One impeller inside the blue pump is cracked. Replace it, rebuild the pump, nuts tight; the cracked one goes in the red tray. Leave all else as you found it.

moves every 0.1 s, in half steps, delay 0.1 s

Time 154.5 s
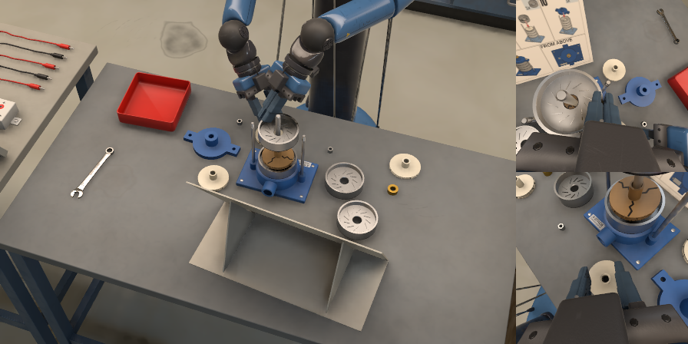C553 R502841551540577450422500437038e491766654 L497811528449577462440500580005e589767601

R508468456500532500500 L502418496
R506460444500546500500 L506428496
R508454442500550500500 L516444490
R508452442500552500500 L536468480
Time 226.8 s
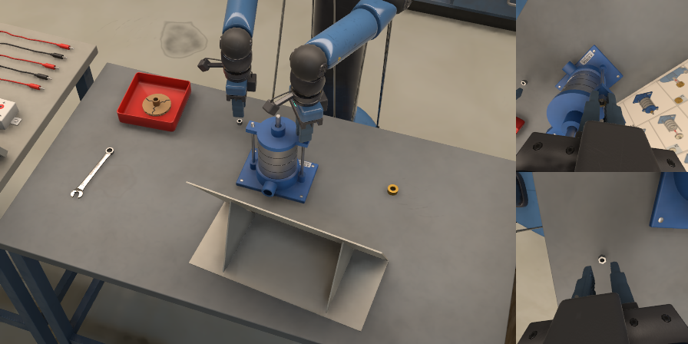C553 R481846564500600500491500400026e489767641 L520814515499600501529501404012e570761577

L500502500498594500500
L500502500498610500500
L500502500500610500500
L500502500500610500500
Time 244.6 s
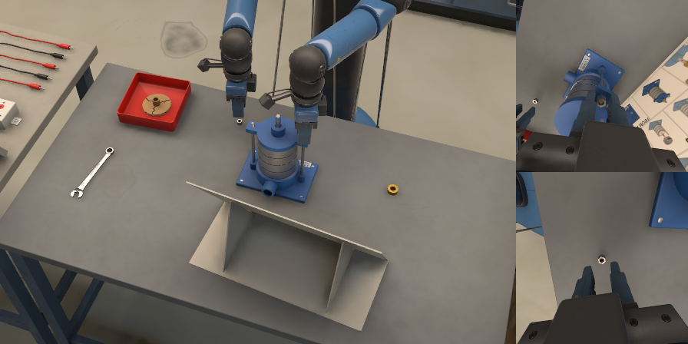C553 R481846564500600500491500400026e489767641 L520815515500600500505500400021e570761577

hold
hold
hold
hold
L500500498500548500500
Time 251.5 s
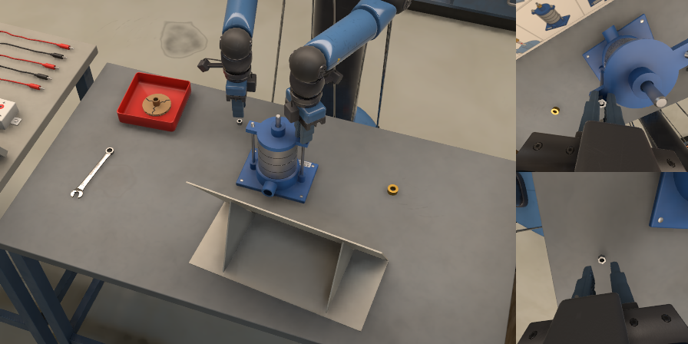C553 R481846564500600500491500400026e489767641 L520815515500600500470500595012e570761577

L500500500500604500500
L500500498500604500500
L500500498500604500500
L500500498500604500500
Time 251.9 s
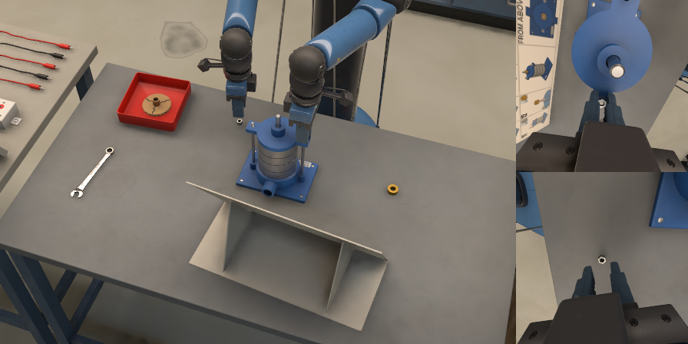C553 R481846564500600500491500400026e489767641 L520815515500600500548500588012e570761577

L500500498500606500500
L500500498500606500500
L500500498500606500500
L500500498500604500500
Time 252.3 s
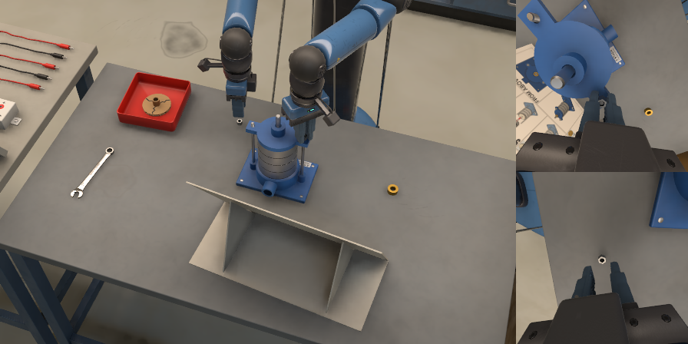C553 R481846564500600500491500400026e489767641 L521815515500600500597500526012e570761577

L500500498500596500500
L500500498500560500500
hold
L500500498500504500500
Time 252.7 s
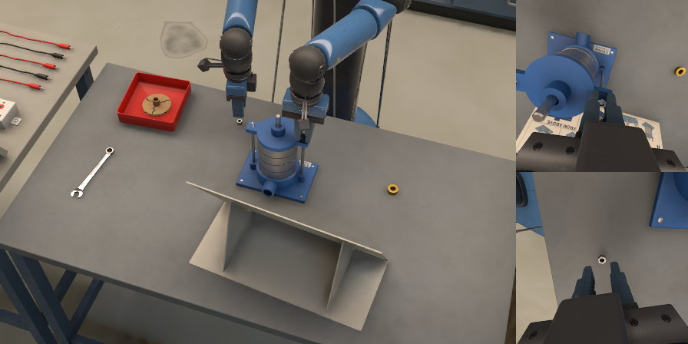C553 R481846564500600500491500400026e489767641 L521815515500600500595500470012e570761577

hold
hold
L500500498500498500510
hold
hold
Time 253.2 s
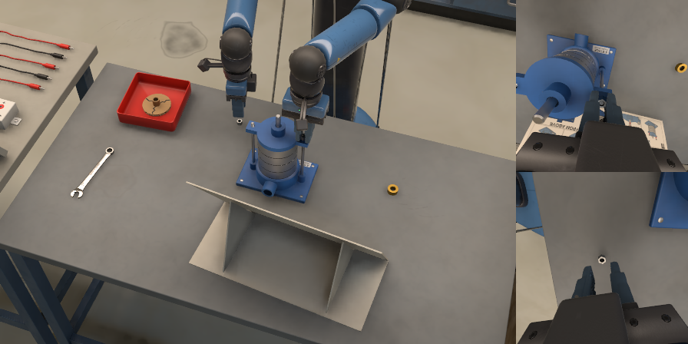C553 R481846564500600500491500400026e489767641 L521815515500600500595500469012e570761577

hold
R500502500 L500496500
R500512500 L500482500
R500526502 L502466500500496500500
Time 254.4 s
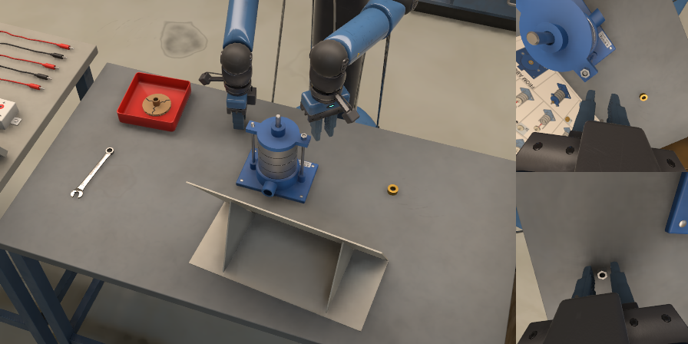C553 R481858564500600500490500400026e488767637 L532808511500600500589500545022e574762577

R500500500 L532510490500424498500
L534512490500426498500
L536512490500426500500
L536512488500430500500
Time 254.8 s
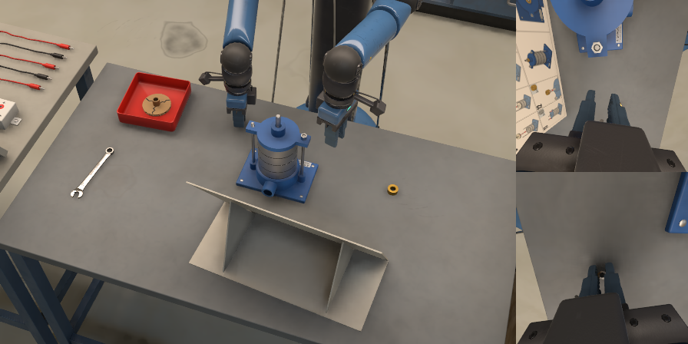C553 R481858564500600500490500400012e488767637 L539811509500600500550500587022e577763578

L530512490500448500500
L522510494500466500500
L512504496500482500500
hold
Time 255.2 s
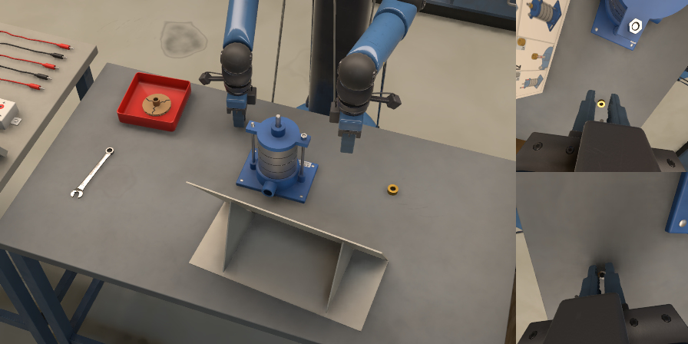C553 R481858564500600500490500400012e488767638 L546813506500600500509500600022e579763578

hold
hold
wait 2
R500500498
R500502498
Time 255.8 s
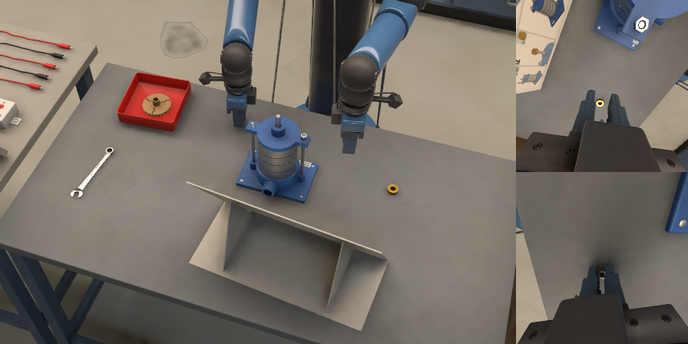C553 R481858564500600500490500400012e488767637 L546813506500600500508500600022e579763578

hold
hold
R500486500500498500500
R500468498500492500500
R502444492500478500500
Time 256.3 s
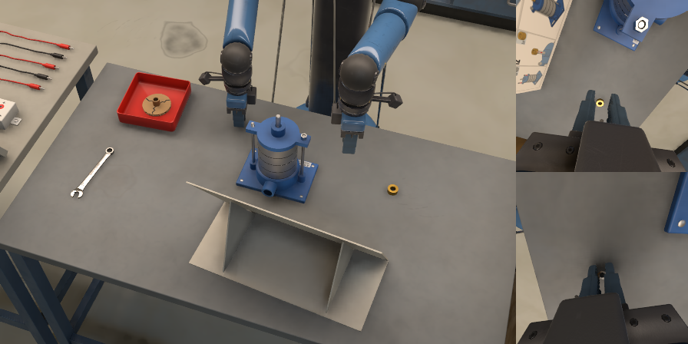C553 R481856564500600500492500400012e488767638 L546813506500600500508500600022e579763578

R504422484500464500500
R508414472500450500500
R512414462502440500500
R512418452502434500500 L502500500
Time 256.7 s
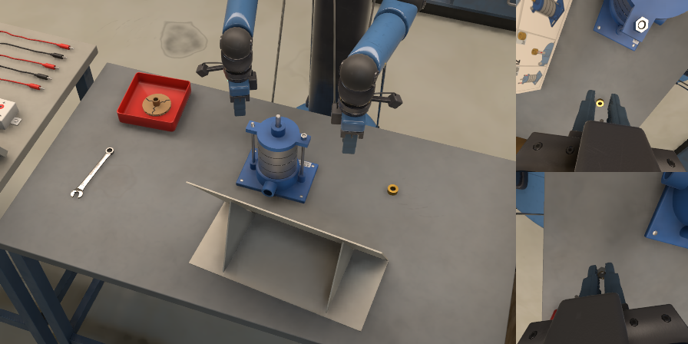C553 R482839559500600499523499403012e488767637 L546813506500600500508500600022e579763578

R514424446500432500500
R516432442500432500500
R516436440500432500500
R517436434500432500500
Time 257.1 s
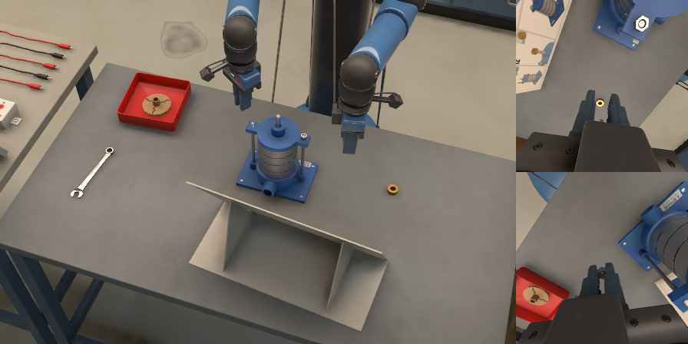C553 R485822547500600499568500427012e488767626 L546813506500600500508500600022e579763578

R517438428500434500500
R519446426500442500500
R519458428500454500500
R514480444500470500500
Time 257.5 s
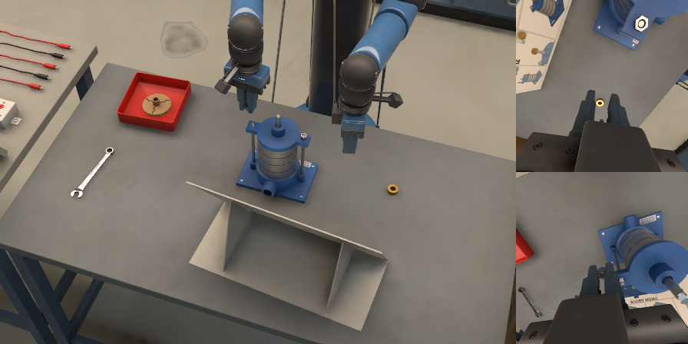C553 R489810531500600499594500466012e489763608 L546813506500600500508500600022e579763578

R508500468500484498500
R504504488500492498500
hold
hold
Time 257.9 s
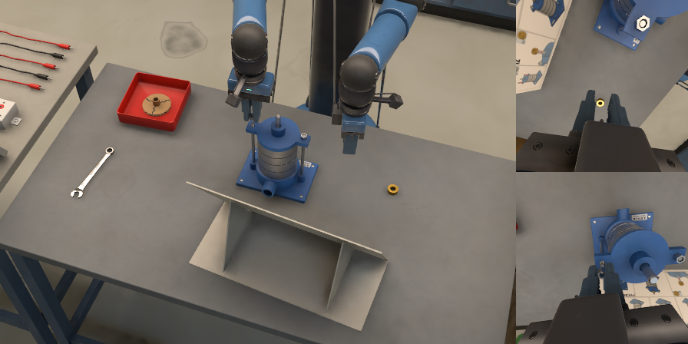C553 R491809525500600500597500478012e489761604 L546813506500600500508500600022e579763578

R500500500
hold
R500510498
R500518500500500502500
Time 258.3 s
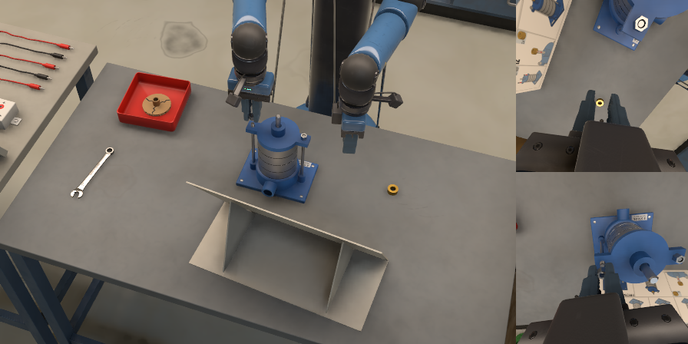C553 R491809525501600500597499478012e489761604 L546813506500600500508500600022e579763578

R500520502
R502520502
R500516500
R500510500
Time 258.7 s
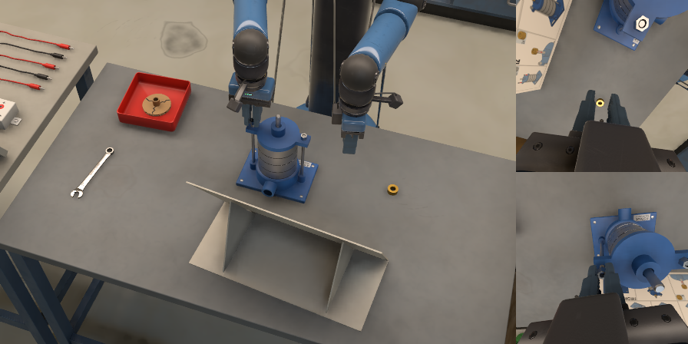C553 R491813525500600500597500478012e489762604 L546813506500600500508500600022e579763578

hold
hold
hold
R500504500498546500500
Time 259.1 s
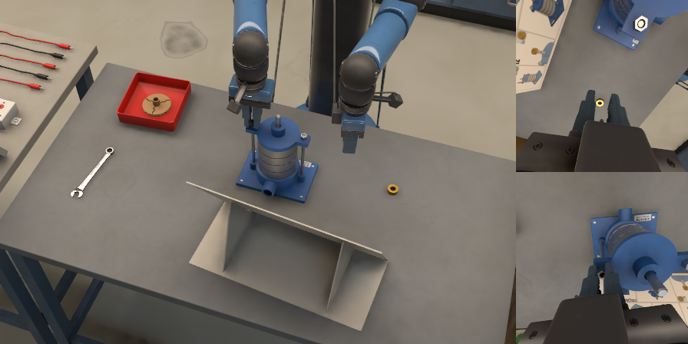C553 R491814525500600500597500478012e489761604 L546813507500600500508500600022e579763578

R500502500498592500500
R500502500500608500500
R500502500500610500500
R500502500500610500500
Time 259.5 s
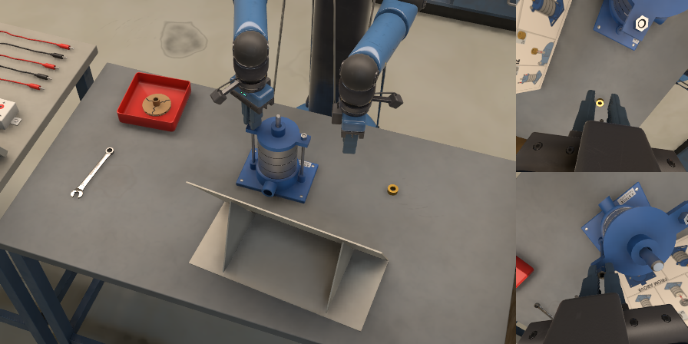C553 R491814525500600500555500417012e489762605 L546813506500600500508500600022e579763578

R500502500500610500500
R500502498500608500500
R500502498500608500500
R500502498498610500500
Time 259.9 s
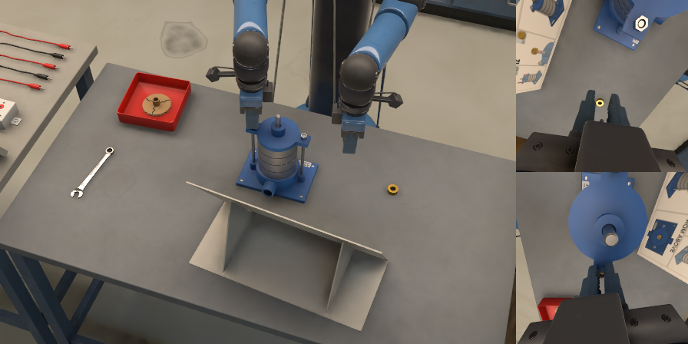C553 R491814525500600500476500403012e489761604 L546813507500600500508500600022e579763578

R500502498500610500500
R500502498500610500500
R500502498500608500500
R500502498500608500500
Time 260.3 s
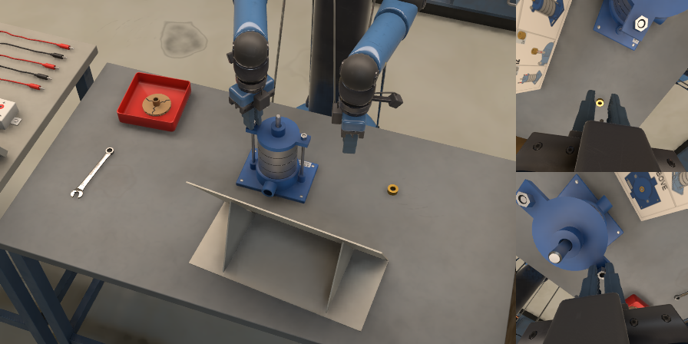C553 R491814525500600500412500452012e489761604 L546813507500600500508500600022e579763578

R500502498500610500500
R500502498500610500500
R500502498500610500500
R500502498500608500500
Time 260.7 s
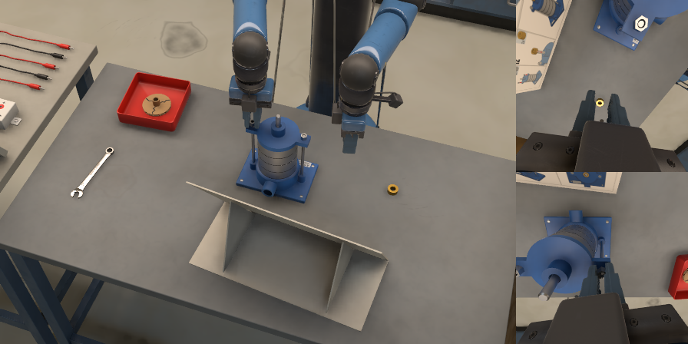C553 R491814525500600501406500533012e489761604 L546813507500600500508500600022e579763578

R500502498500608500500
R500502498500610500500
R500502498500610500500
R500502500500610500500
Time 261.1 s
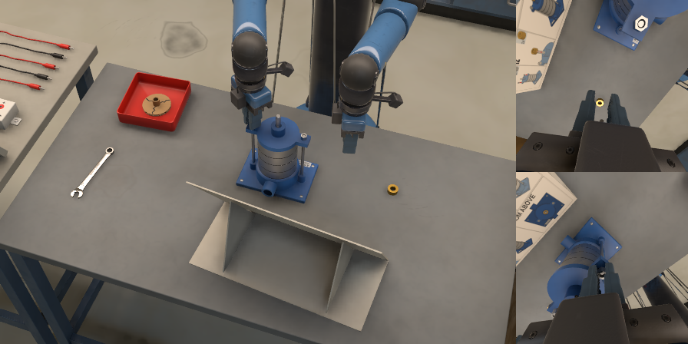C553 R491814525501600500461500592012e489761604 L546813507500600500508500600022e579763578

R500502500500608500500
R500502500500608500500
R500502500500610500500
R500502500500610500500
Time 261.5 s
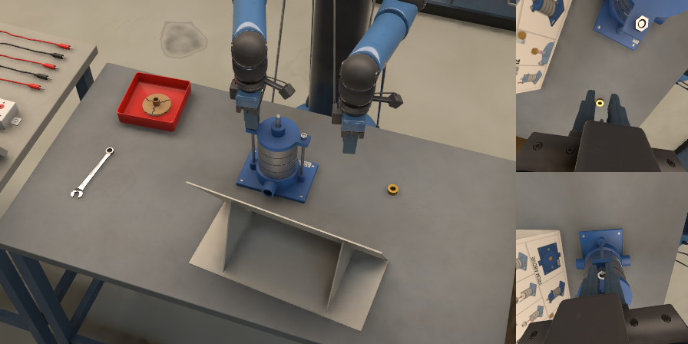C553 R491814525501600500541500591012e489762605 L546813506500600500508500600022e579763578

R500502500500610500500
R500502500500610500500
R500502500502602500510
R500502500502562500509
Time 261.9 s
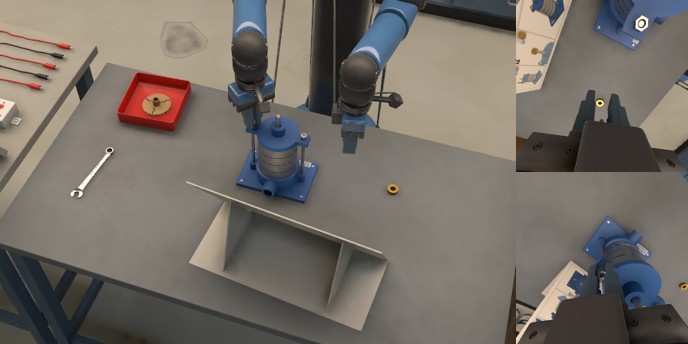C553 R491814525501600500594500533012e489762605 L546813506500600500508500600022e579763578

R500502500500522500500
hold
hold
hold
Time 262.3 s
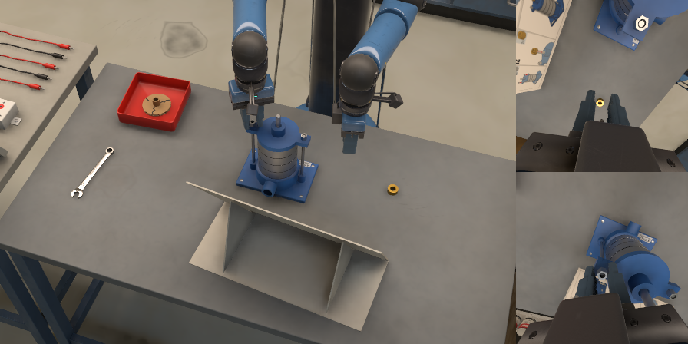C553 R491815525501600500597500523021e489762605 L546813506500600500508500600022e579763578

R500500500500492500500
R500498500500452500500
R500498500500408500500
R500498500500390500500
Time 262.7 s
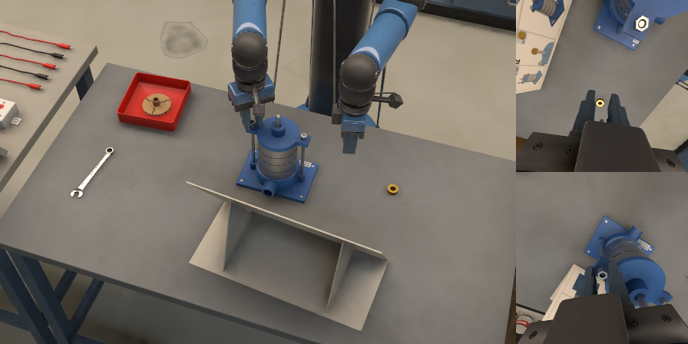C553 R491815525501600500582500557021e489762604 L546813506500600500508500600022e579763578

R500500500500386500500
R502500500500386500500
R502500500500388500500
R500498500500388500500
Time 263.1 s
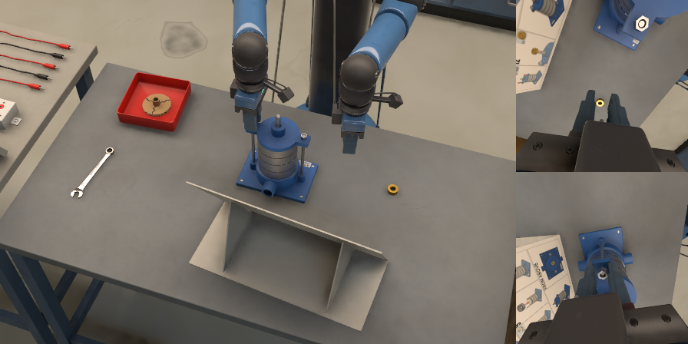C553 R491815525500600500510500600021e489761604 L546813506500600500508500600022e579763578

R500498500500386500500
R500500500500386500500
R500500502500386500500
R500500502500386500500
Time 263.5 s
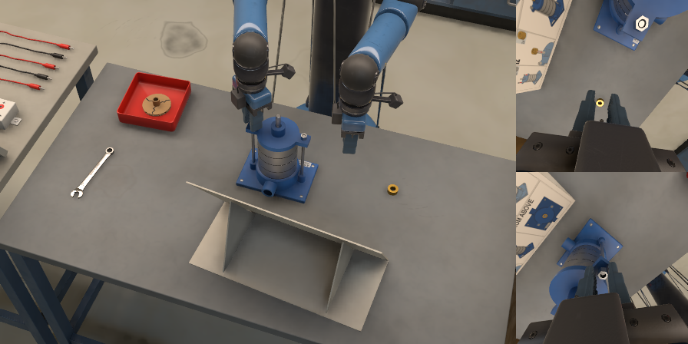C553 R491815525500600500430500571021e489761604 L546813506500600500508500600022e579763578

R500500500500388500500
R500500500500386500500
R500498500500386500500
R500498500500386500500
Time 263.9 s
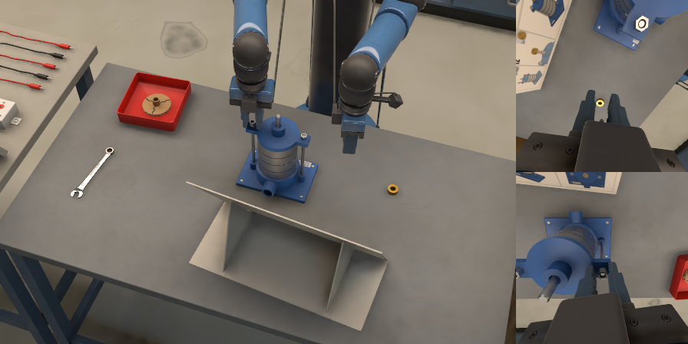C553 R491815525500600500400500492021e489762604 L546813506500600500508500600022e579763578

R500500500500388500500
R500500500500388500500
R500500500500386500500
R500500500500386500500
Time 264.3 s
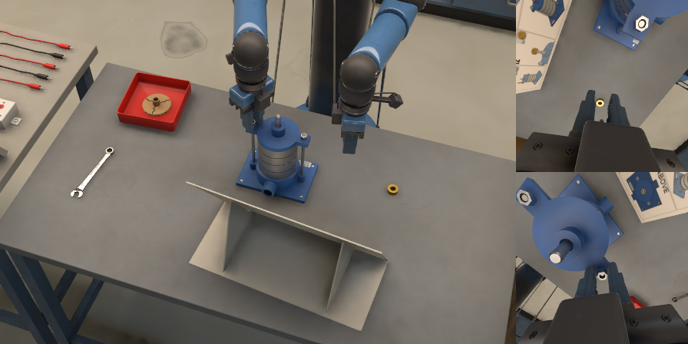C553 R491815525500600500433500426021e489762604 L546813506500600500508500600022e579763578

R500500500500386500500
R500498502500386500500
R500498502500386500500
R500500500500388500500
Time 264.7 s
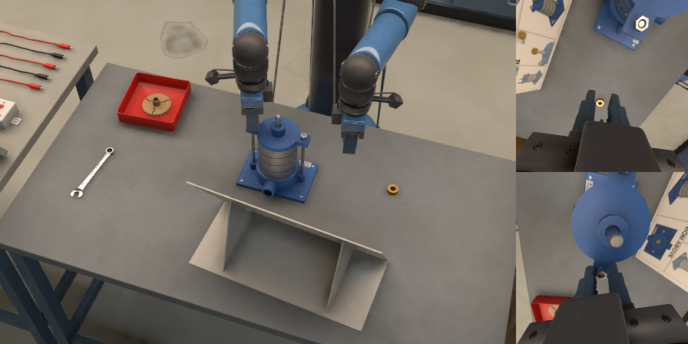C553 R491814525500600500515500401021e489762604 L546813506500600500508500600022e579763578

R500500500500396500479
R500500500500436500500
R500500500498478500500
hold
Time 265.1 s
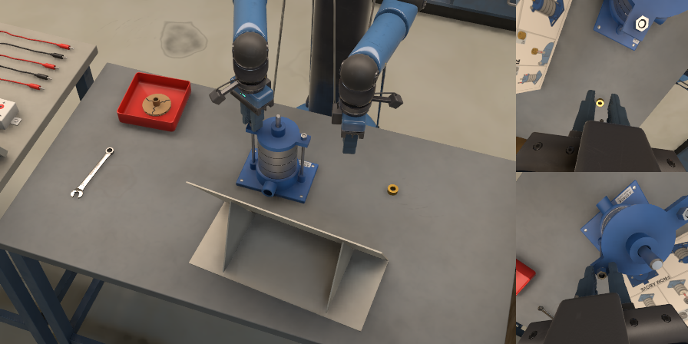C553 R491815525500600500569500427015e489761604 L546813506500600500508500600022e579763578

R500498500500500500500
hold
hold
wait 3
R502498500
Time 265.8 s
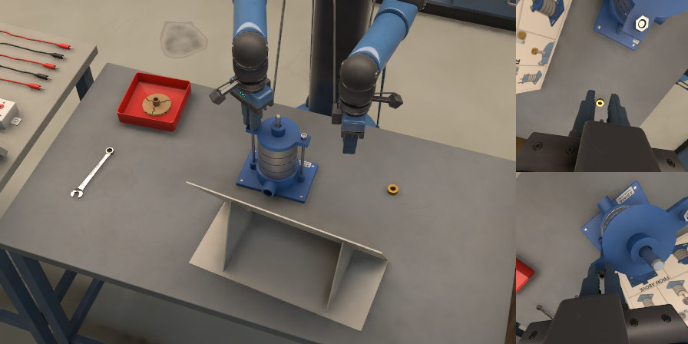C553 R491815525500600500569500428012e489762605 L546813506500600500508500600022e579763578

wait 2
R502496500500548500500
R502496500500596500500
R502498500500612500500
R502498500500614500500
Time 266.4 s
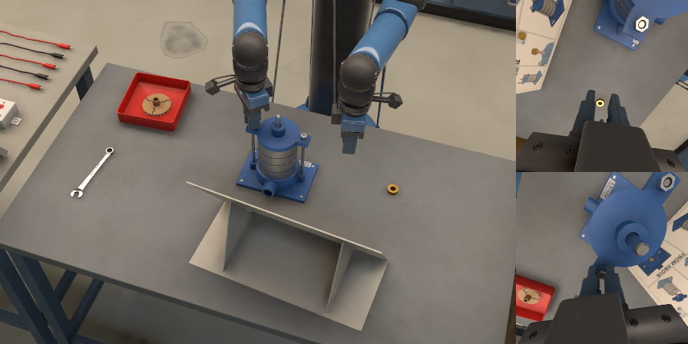C553 R491815525500600500529500404012e489762605 L546813506500600500508500600022e579763578

R502498500500614500500
R502498500500614500500
R502496500500614500500
R502496498500614500500
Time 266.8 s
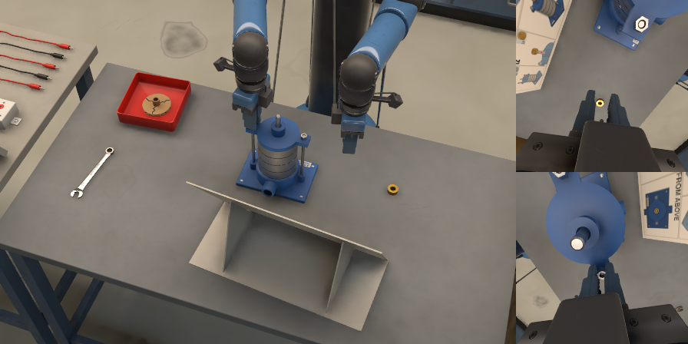C553 R491815525500600500436500423012e489762605 L546813506500600500508500600022e579763578

R502496498500614500500
R502496498500612500500
R502496498500612500500
R502496498500614500500
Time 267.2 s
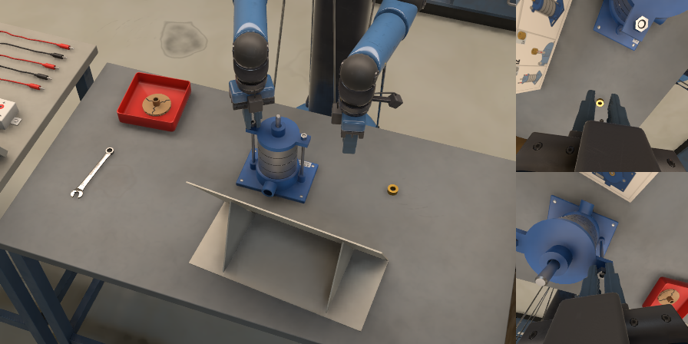C553 R491815525500600501400500499012e489761604 L546813506500600500508500600022e579763578

R500496498500614500500
R500496498500614500500
R500496498500614500500
R500498498500614500500
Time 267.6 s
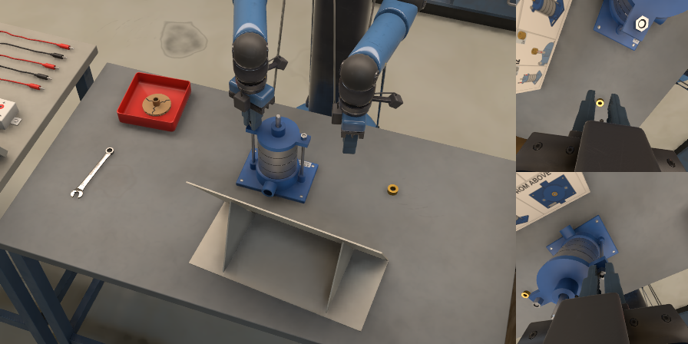C553 R491815525500600501427500569012e489761604 L546813506500600500508500600022e579763578

R500498498500614500500
R500498498500614502500
R500498498500612502500
R500498500500612500500
